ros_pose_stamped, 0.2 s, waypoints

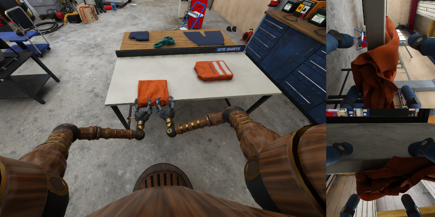R 703 -68 3, 99 11 4, -10 70 71, 129, tips 0 -75 179, 74 0 179, 0 74 179, -74 0 179. L 707 116 -8, 99 -10 4, 4 71 71, 128, tips 0 74 179, 74 0 179, 0 -74 179, -73 0 179. Base. Head -5 55. Camera 108 -6 761, 57 -5 -82, -9 -100 0
right_pose: {position: {x: 0.7029, y: -0.0676, z: 0.0033}, orientation: {x: 0.229, y: 0.656, z: 0.312, w: 0.649}}
right_gripper: {position: 0.1291}
right_thumb: {thumb_x: 0.0000, thumb_y: -0.0749, thumb_z: 0.1791}
right_index: {index_x: 0.0743, index_y: 0.0001, index_z: 0.1791}
right_middle: {middle_x: -0.0001, middle_y: 0.0738, middle_z: 0.1789}
right_ring: {ring_x: -0.0741, ring_y: -0.0001, ring_z: 0.1791}
left_pose: {position: {x: 0.7065, y: 0.1158, z: -0.0076}, orientation: {x: 0.296, y: 0.627, z: 0.242, w: 0.679}}
left_gripper: {position: 0.1280}
left_thumb: {thumb_x: 0.0000, thumb_y: 0.0740, thumb_z: 0.1790}
left_index: {index_x: 0.0735, index_y: -0.0001, index_z: 0.1790}
left_middle: {middle_x: -0.0001, middle_y: -0.0736, middle_z: 0.1790}
left_ring: {ring_x: -0.0734, ring_y: 0.0001, ring_z: 0.1790}
base: {forward: 0.0000, left: 0.0000, turn_left: 0.000}
head: {pan: -0.087, tilt: 0.958}

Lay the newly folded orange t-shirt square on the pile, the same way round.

right_pose: {position: {x: 0.7007, y: -0.0683, z: 0.0061}, orientation: {x: 0.230, y: 0.652, z: 0.315, w: 0.651}}
right_gripper: {position: 0.1214}
right_thumb: {thumb_x: 0.0000, thumb_y: -0.0716, thumb_z: 0.1790}
right_index: {index_x: 0.0702, index_y: 0.0001, index_z: 0.1790}
right_middle: {middle_x: -0.0001, middle_y: 0.0698, middle_z: 0.1788}
right_ring: {ring_x: -0.0700, ring_y: -0.0002, ring_z: 0.1790}
left_pose: {position: {x: 0.7044, y: 0.1158, z: -0.0049}, orientation: {x: 0.295, y: 0.625, z: 0.243, w: 0.680}}
left_gripper: {position: 0.1189}
left_thumb: {thumb_x: 0.0000, thumb_y: 0.0693, thumb_z: 0.1789}
left_index: {index_x: 0.0680, index_y: -0.0001, index_z: 0.1789}
left_middle: {middle_x: -0.0001, middle_y: -0.0681, middle_z: 0.1789}
left_ring: {ring_x: -0.0678, ring_y: 0.0001, ring_z: 0.1789}
base: {forward: -0.0001, left: 0.0000, turn_left: 0.000}
head: {pan: -0.089, tilt: 0.959}
